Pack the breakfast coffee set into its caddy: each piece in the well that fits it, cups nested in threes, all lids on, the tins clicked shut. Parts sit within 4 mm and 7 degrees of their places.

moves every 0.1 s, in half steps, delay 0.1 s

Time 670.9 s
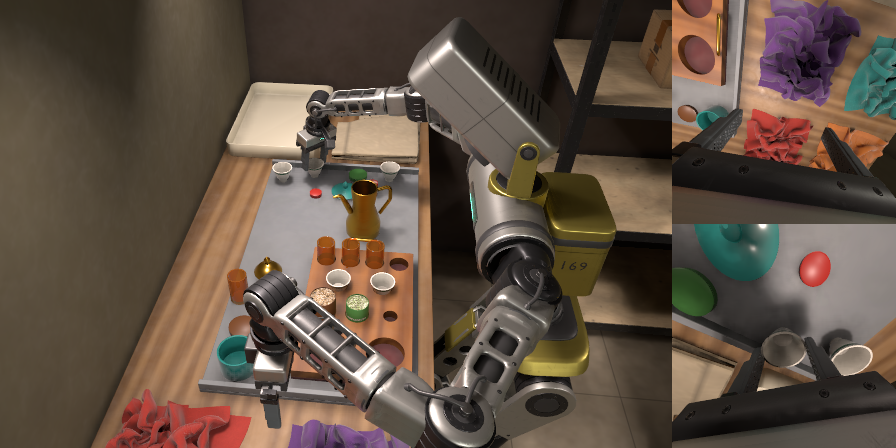C540 R485752618490599512422500437056e556683586 L479704389500600500490500401110e536661345

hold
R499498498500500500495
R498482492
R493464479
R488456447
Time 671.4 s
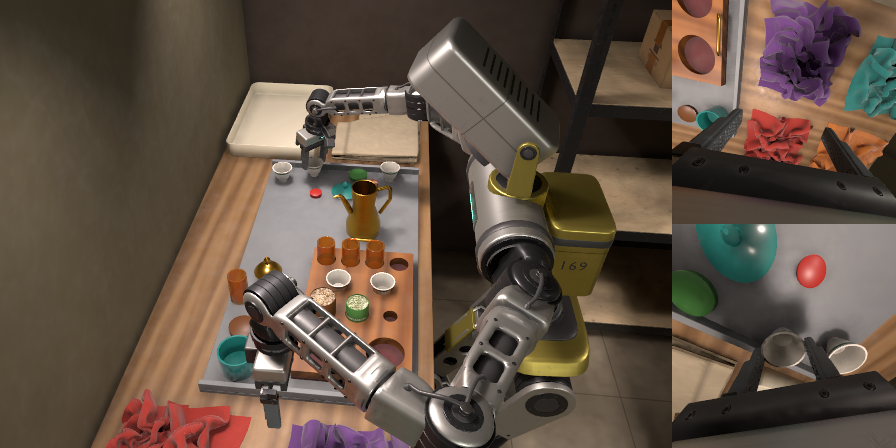C540 R485750617490599512422500437056e557682586 L479704389500600500490500401110e536661345

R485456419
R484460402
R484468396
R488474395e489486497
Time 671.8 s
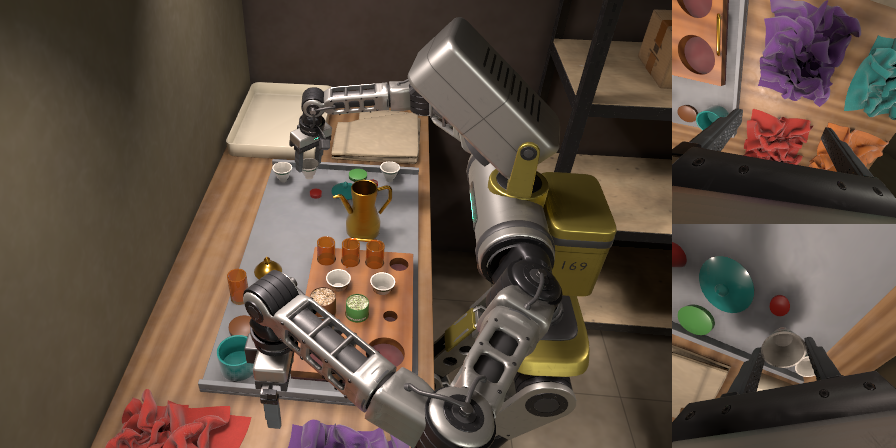C540 R481741598490599512422500437057e558679588 L479704389500600500490500401110e536661345

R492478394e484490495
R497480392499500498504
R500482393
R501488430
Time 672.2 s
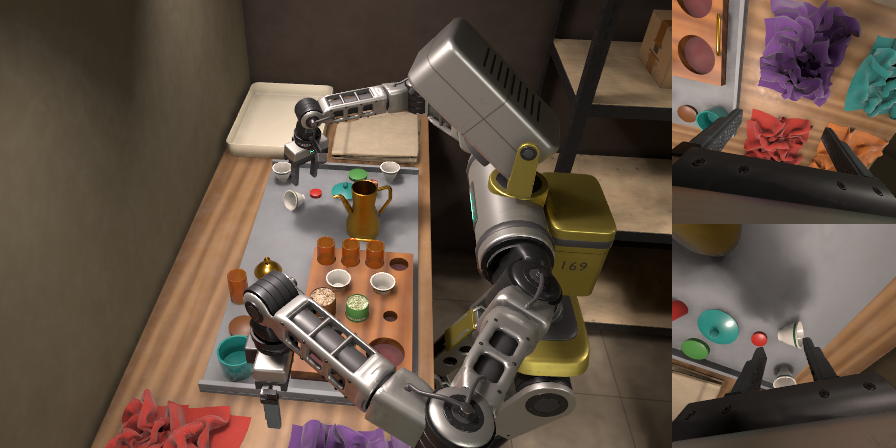C540 R480736574491599512422500437051e555678586 L479704389500600500490500401110e536661345

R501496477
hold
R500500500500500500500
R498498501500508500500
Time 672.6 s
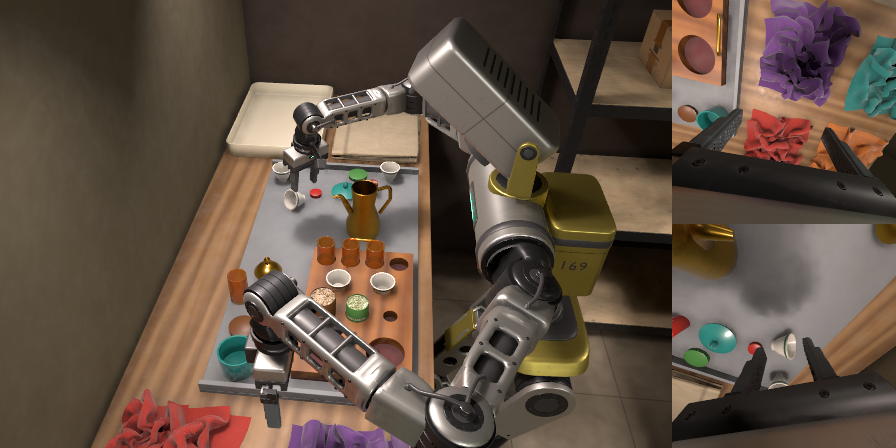C540 R480734568491599512422500437051e553678585 L479704389500600500490500401110e536661345

R495494506500518500523
R493496511498534501500
R490502514500550500500
R486508515500560500500
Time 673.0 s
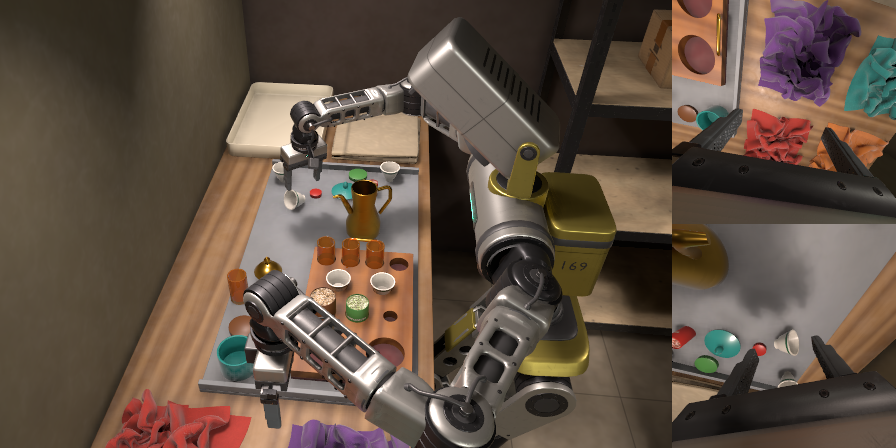C540 R479734570493599513411500454074e552678585 L479704389500600500490500401110e536661345

R484510516500562500500
R486512517500562500500
R488512516500562500500
R488512514500564500500
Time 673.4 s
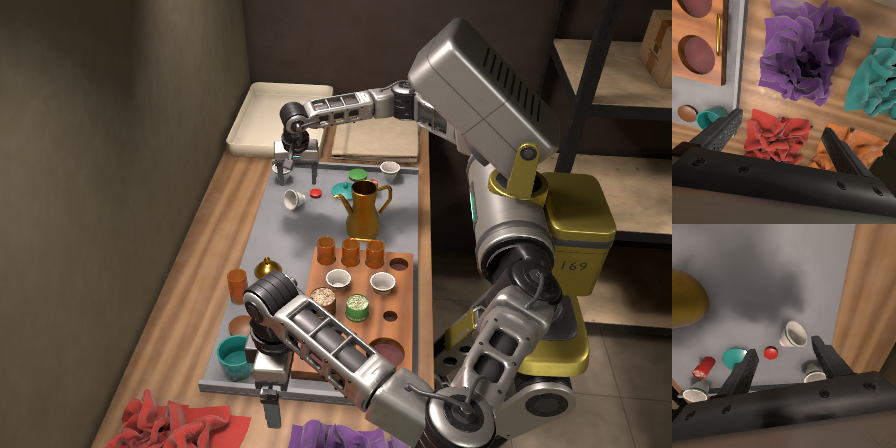C540 R476736573500599515400500500074e546679581 L479704389500600500490500401110e536661345

R486514515500564500500
R486516515500562500500
R486516515503562501500
R487516512503558501500
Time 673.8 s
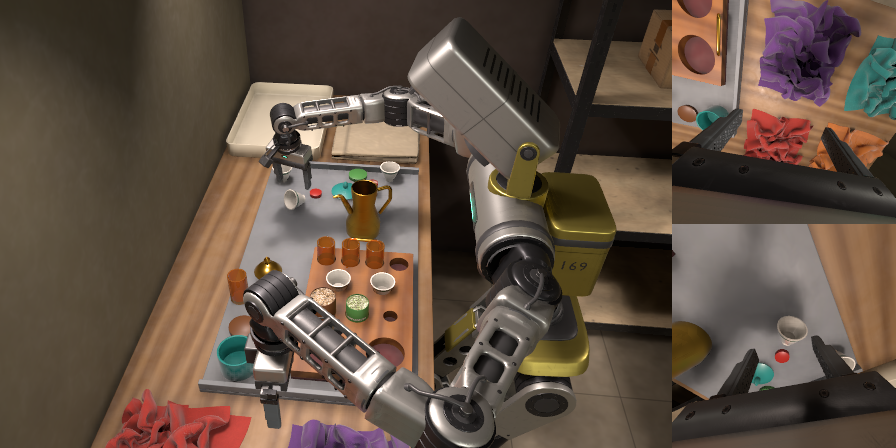C540 R473739577507599513412501547074e541681577 L479704389500600500490500401110e536661345

R489516512500552500500
R490516509500540500500
R494514506500526500500
R497510503500514500500
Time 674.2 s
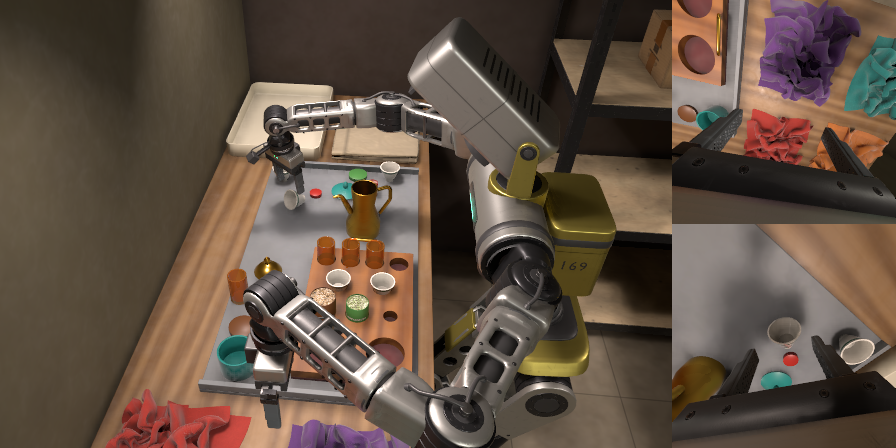C540 R470743579511599510434500575074e536683573 L479704389500600500490500401110e536661345

hold
hold
R500502500
R500516500501498502500
R500534500
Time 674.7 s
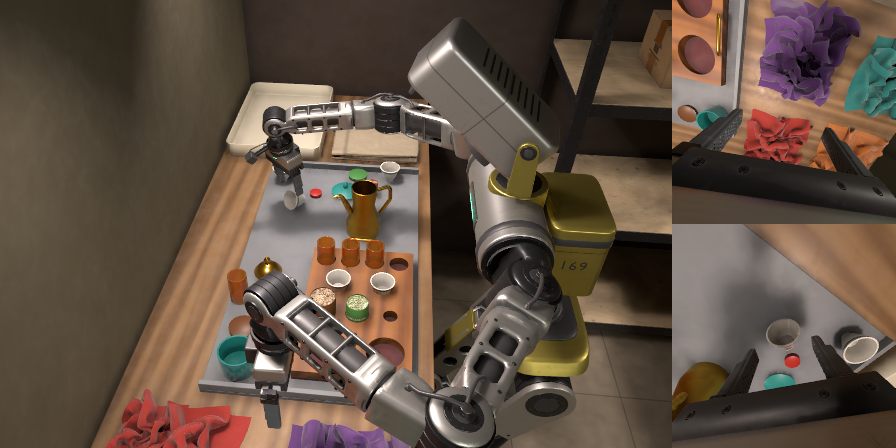C540 R470744579512599509437500577074e535683572 L479704389500600500490500401110e536661345

R498548501
R498556501
R500546500
R500528500500500500476
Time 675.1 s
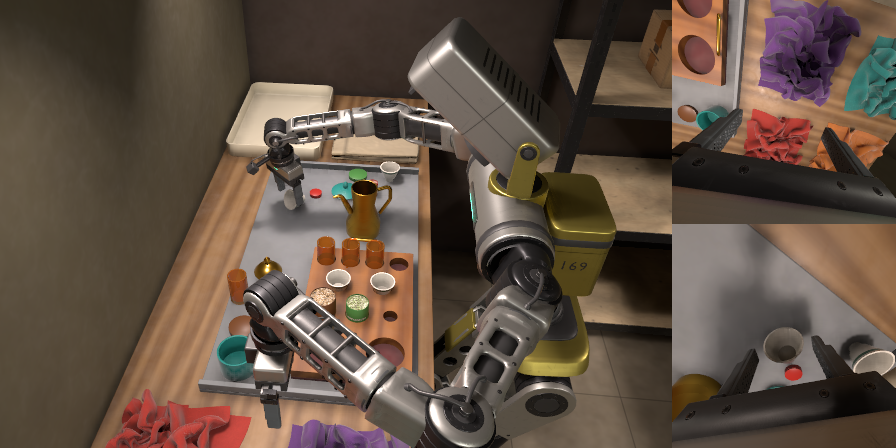C540 R470754579511599509436500577074e535687570 L479704389500600500490500401110e536661345

R497512499
R500504500
hold
hold
hold
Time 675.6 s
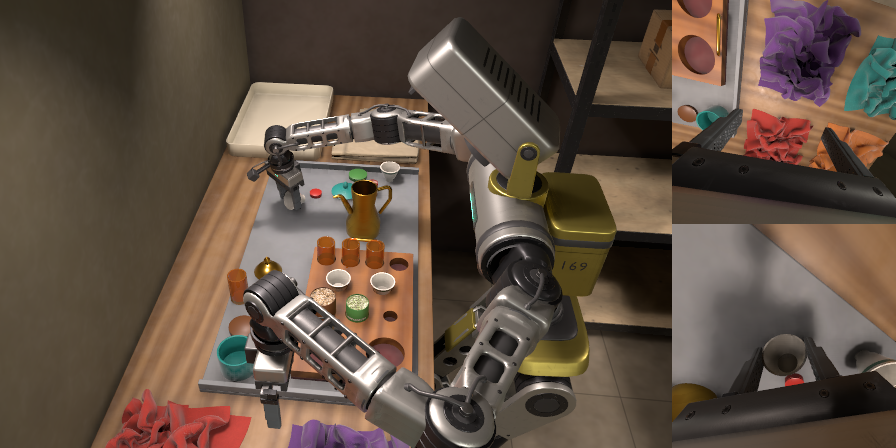C540 R470757579511599510436500577055e534689569 L479704389500600500490500401110e536661345

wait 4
R500500500
R500488500497500503500
R497476499491498511500
R494472495480498523500
R491476492470496532500
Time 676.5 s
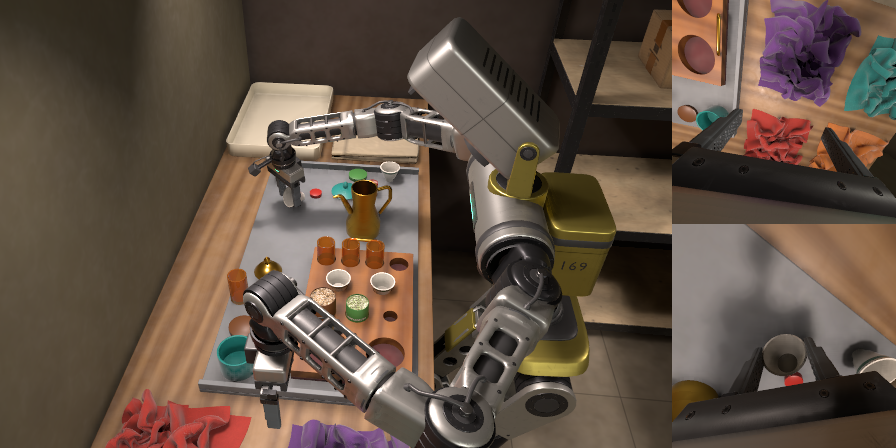C540 R469754579505600505435500576055e537688572 L479704389500600500490500401110e536661345

R491484490464494539500
R488488489461494544500
R488490489459496544500
R490492488459496544500
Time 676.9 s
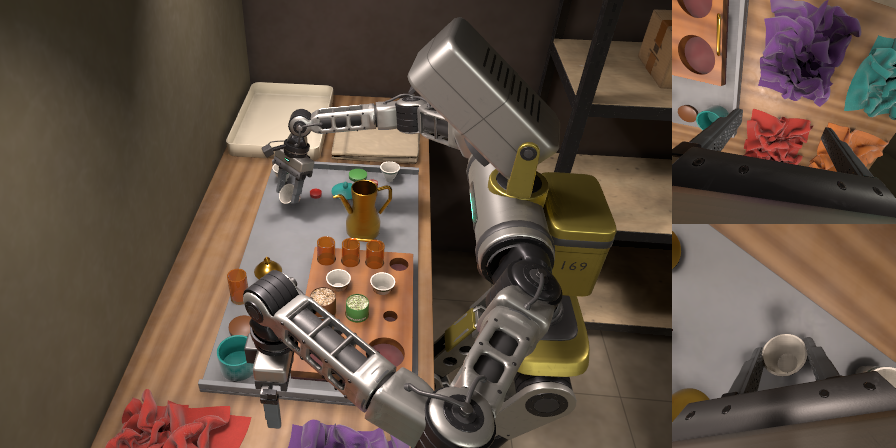C540 R467751577475594477432500574055e550689581 L479704389500600500490500401110e536661345

R491494490459494542500
R491494492459494542500
R492496494464496539500
R494500495468496533500
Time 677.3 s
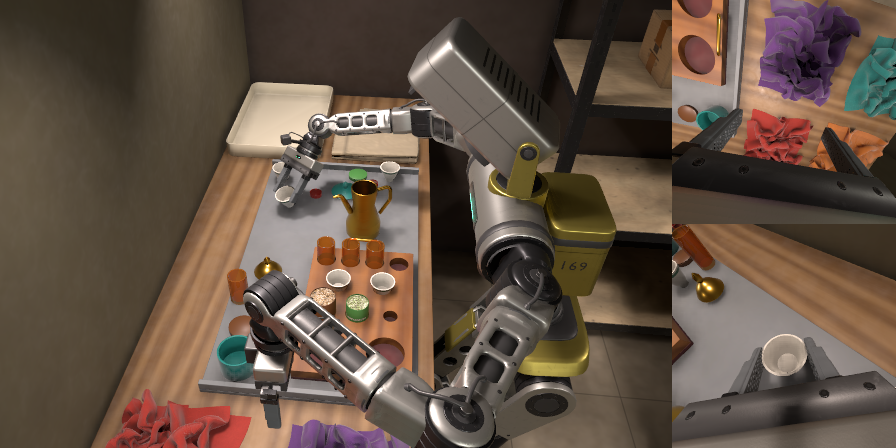C540 R465749575450570450430500571055e560694584 L479704389500600500490500401110e536661345

R496506495476496522500
R498512494484498516500
R499512496
R499514498
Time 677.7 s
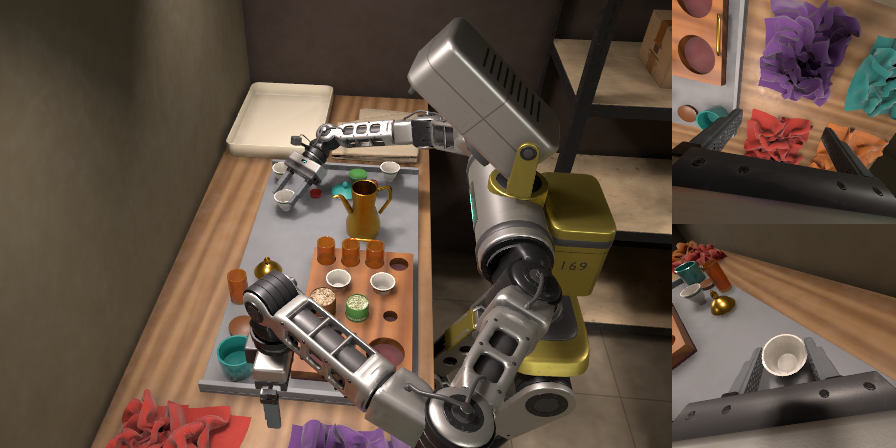C540 R464751574441553439428500570055e561701582 L479704389500600500490500401110e536661345

R500508500500500500500
hold
hold
R500504500499500498519
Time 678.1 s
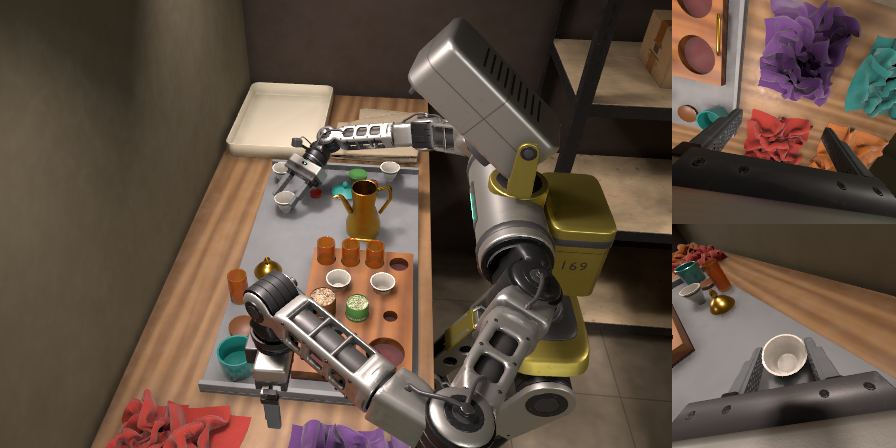C540 R464752574440552439428499570055e561703581 L479704389500600500490500401110e536661345

hold
hold
hold
hold
R500496500
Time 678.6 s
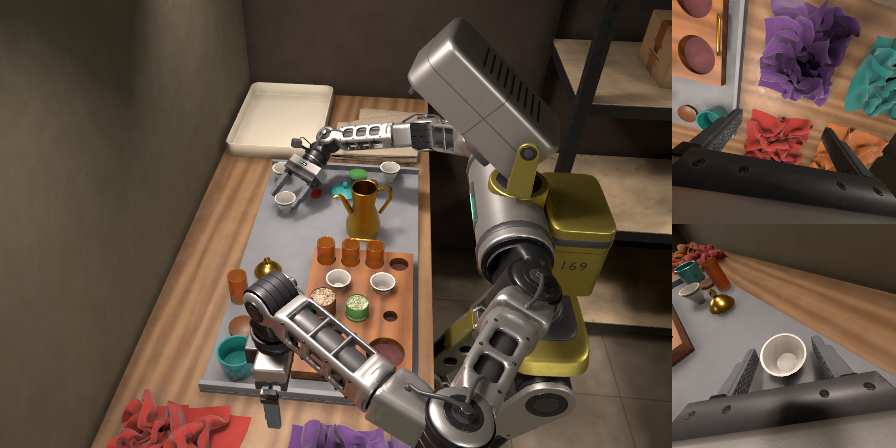C540 R464752574441552439428500570074e561703581 L479704389500600500490500401110e536661345

R500484500503500497500
R500472500510502491500
R500472500519504481500
R502476499528504470500
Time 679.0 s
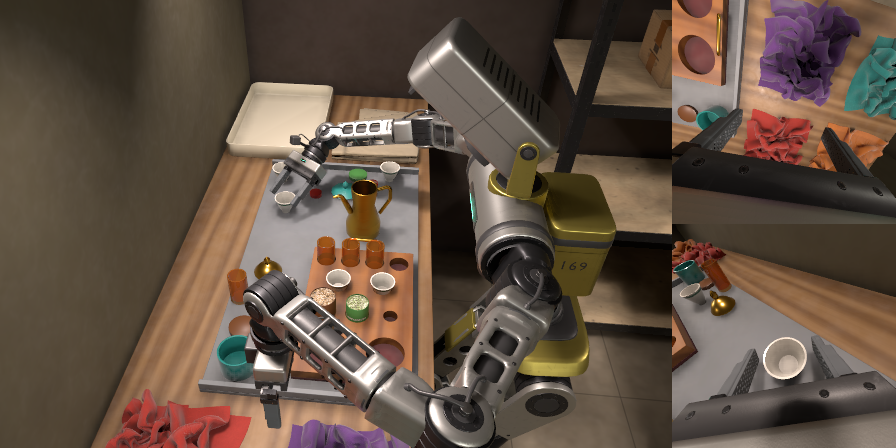C540 R464749574442556441429500570074e562700583 L479704389500600500490500401110e536661345

R503484501535506464500
R503492503538508461500
R504500505539508458500
R504502505537508457500
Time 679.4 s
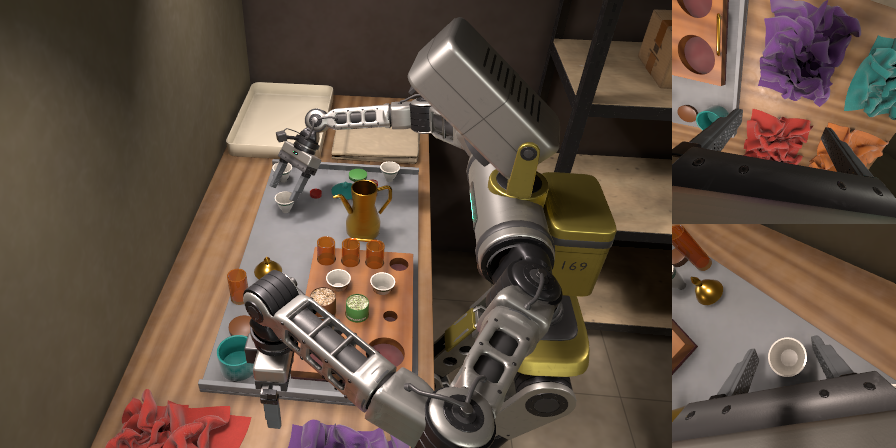C540 R465745574458582461432500573074e559691585 L479704389500600500490500401110e536661345

R504502505532508463500
R504504505528506468500
R503508503520504477500
R502510499512502486500
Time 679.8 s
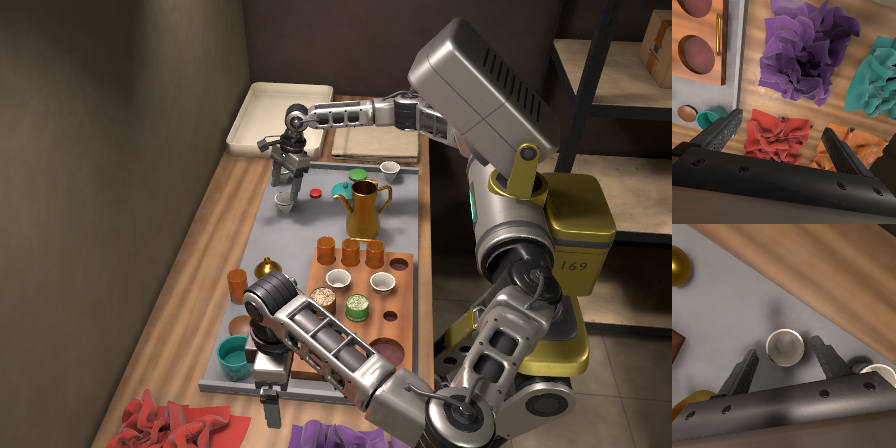C540 R466746575482597485436500577074e547687580 L479704389500600500490500401110e536661345

hold
R500502500
hold
hold
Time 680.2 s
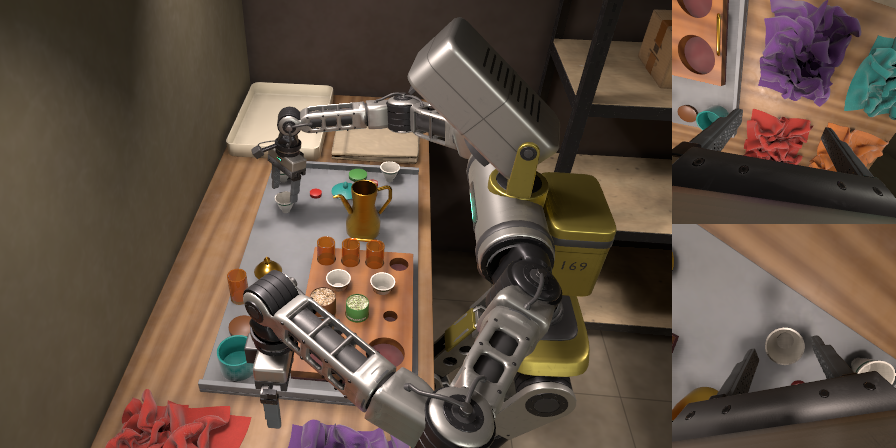C540 R466747575489599491437500578074e544687578 L479704389500600500490500401110e536661345

R500512500
R500524500
R500526500
R500520500
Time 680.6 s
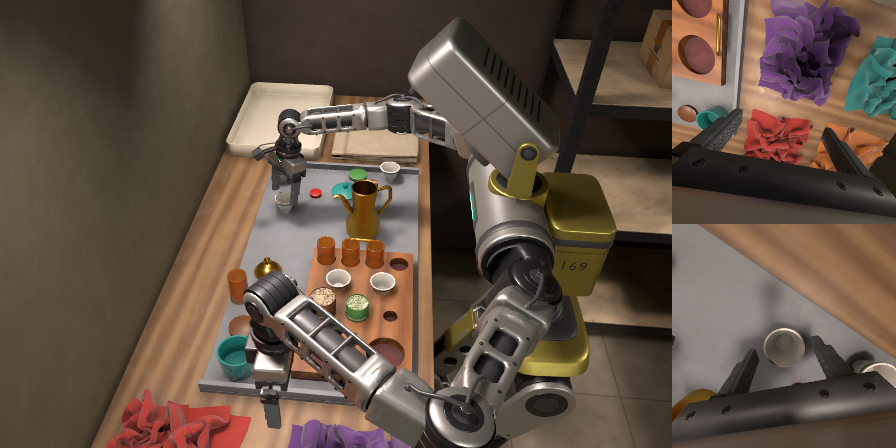C540 R466750575488599490437500578074e544688578 L479704389500600500490500401110e536661345

R500510500
hold
hold
R500500500500500500477
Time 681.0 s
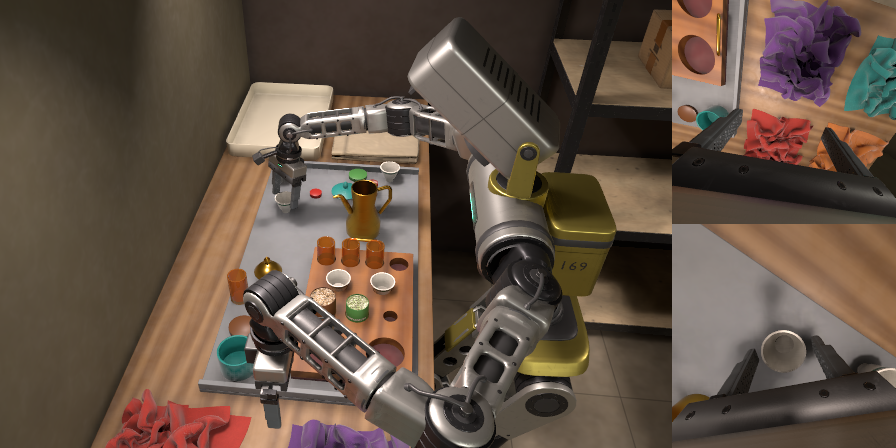C540 R466752575488599490437500578074e544689577 L479704389500600500490500401110e536661345

hold
hold
hold
R501490497
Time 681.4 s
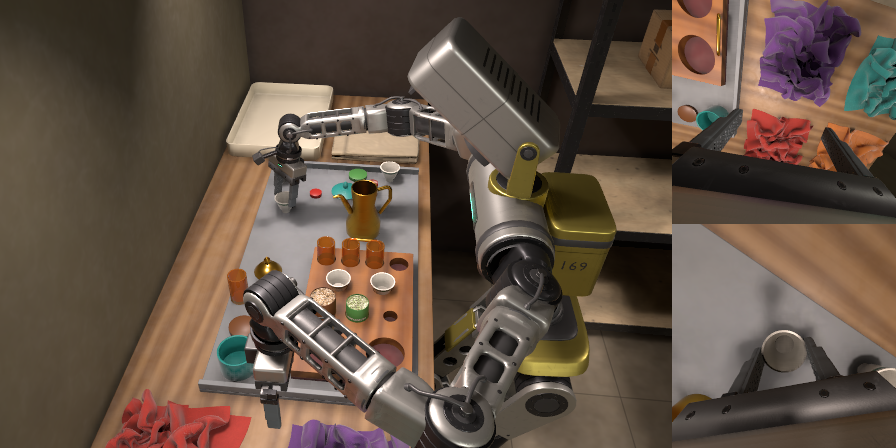C540 R466752575488599490437500578055e544689577 L479704389500600500490500401110e536661345

R503474495
R508454479
R519440454
R532440435
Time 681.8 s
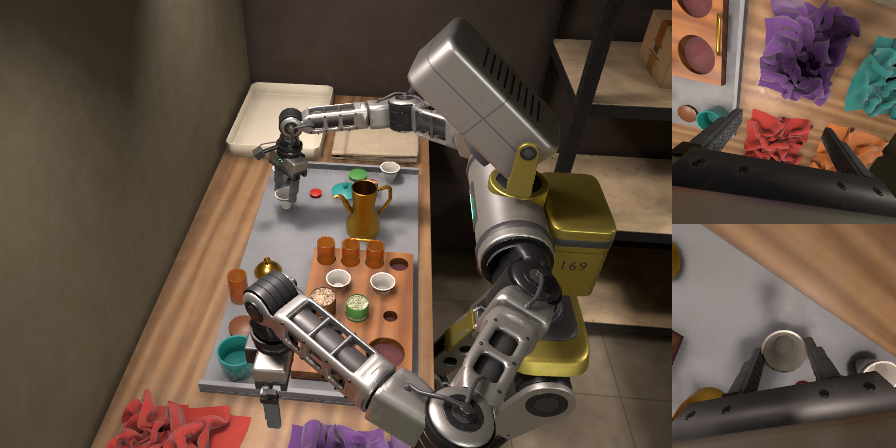C540 R467745572488599491437500578055e545687579 L479704389500600500490500401110e536661345

R537450423
R539460417
R541468412e509486508
R541472410
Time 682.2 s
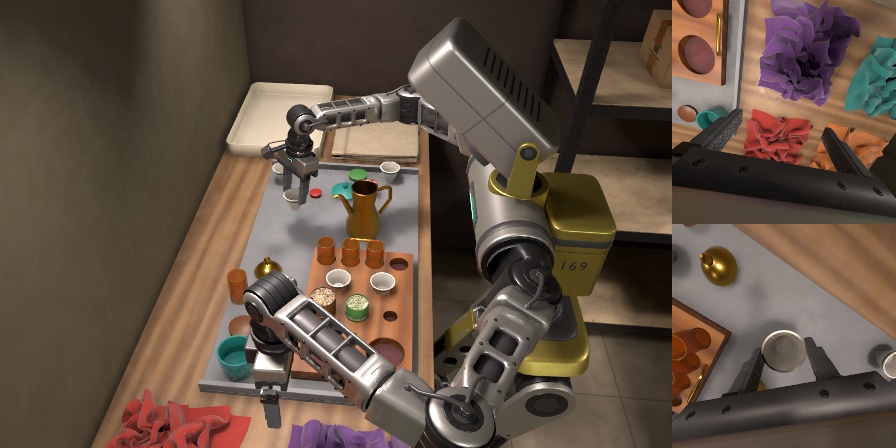C540 R475735554488599491437499578055e550683583 L479704389500600500490500401110e536661345

R541474410
R543478409
R543478409
R541478410
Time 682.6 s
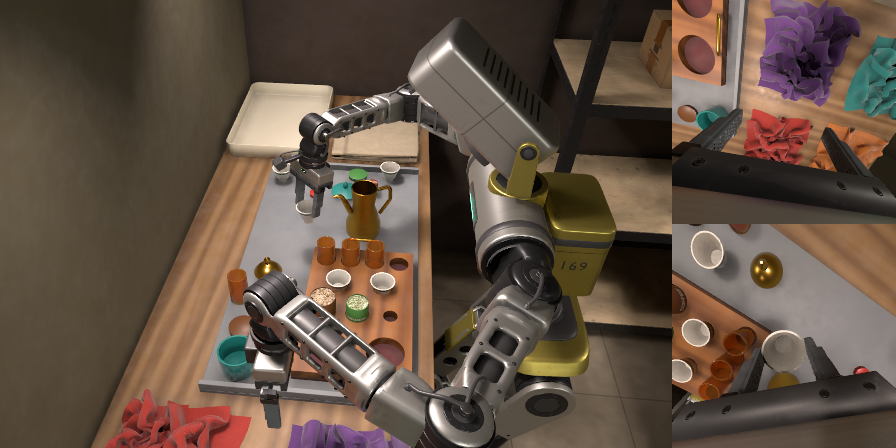C540 R485729534488599491437500578055e549682583 L479704389500600500490500401110e536661345

R541482410
R542488407
R542494407
R541508410
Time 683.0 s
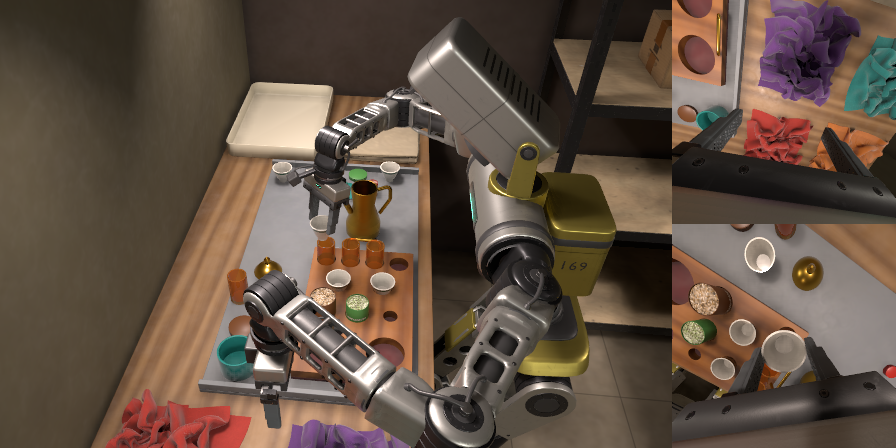C540 R494726514488599491437500578055e543682578 L479704389500600500490500401110e536661345

R540528414
R533548431
R520568458
R509572481e501530489
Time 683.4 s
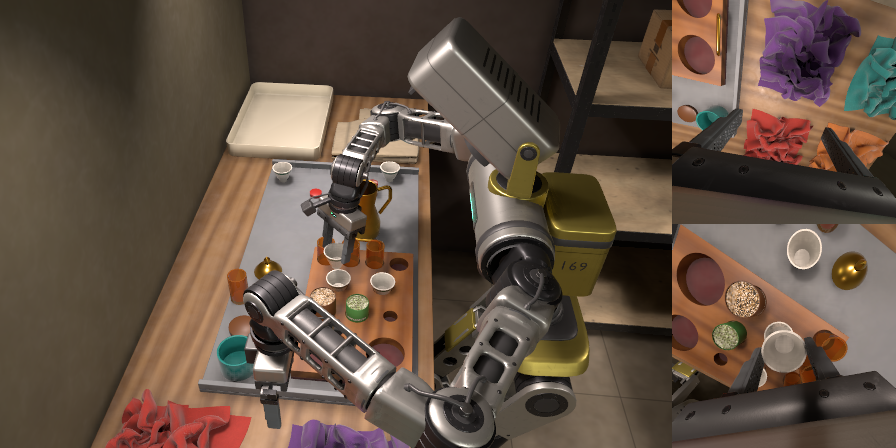C540 R502733497488599491437500577055e534687570 L479704388500600500490500401110e536661345

R502558493e505520496
R499542498
R500528500
R501516502
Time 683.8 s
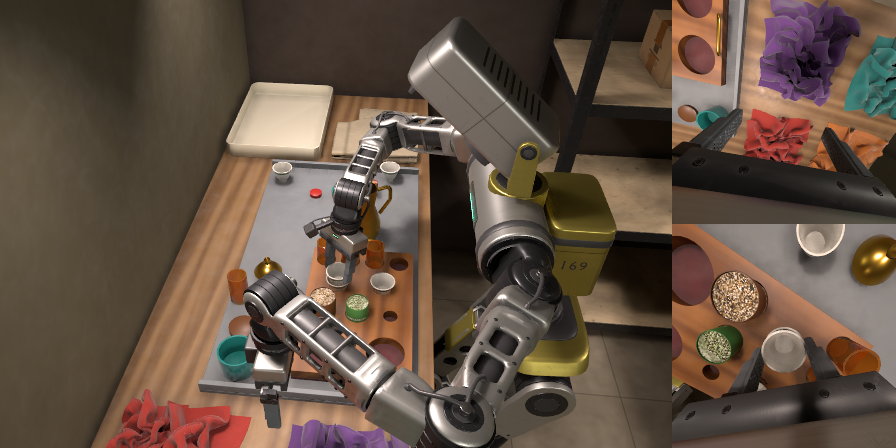C540 R502745496488599490437500578055e535693568 L479704389500600500490500401110e536661345

R500506500
hold
R500500500
hold
R500500500500500500512
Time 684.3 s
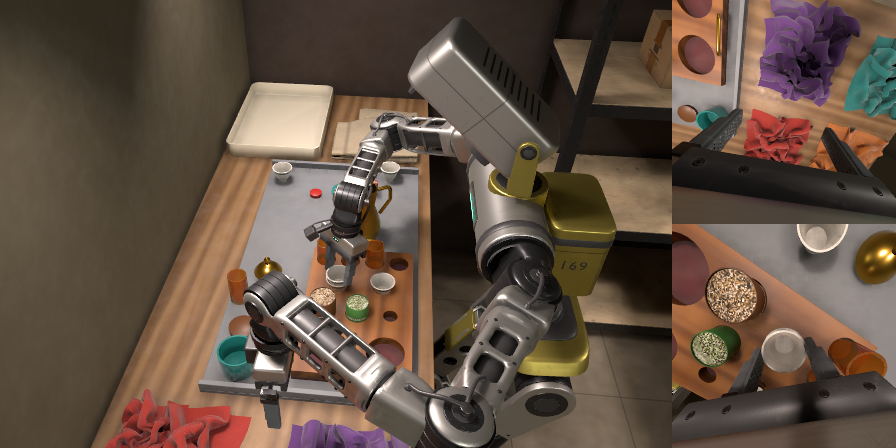C540 R502747496488599490437500578055e535694568 L479704389500600500490500401110e536661345

hold
R497490499500502500500
R492472496
R475460487500504500511
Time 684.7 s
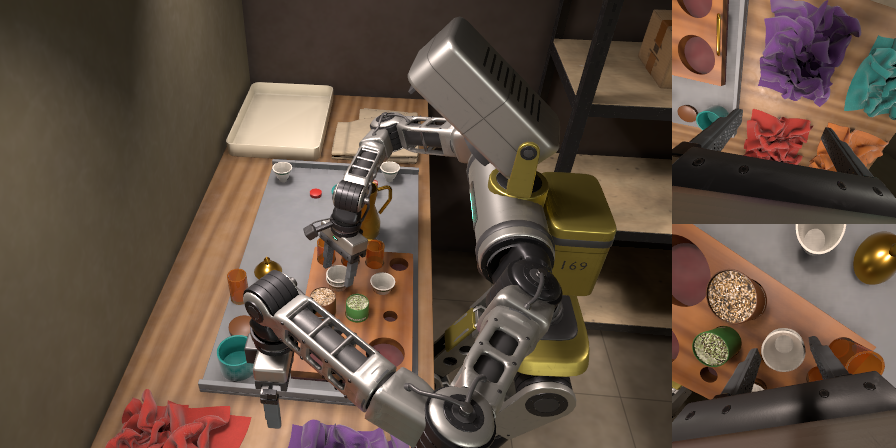C540 R502745495488599490437500578067e535694568 L479704389500600500490500401110e536661345

R448460474500508500500
R423468463500510500500
R413484456500512500500
R410496453500512500500
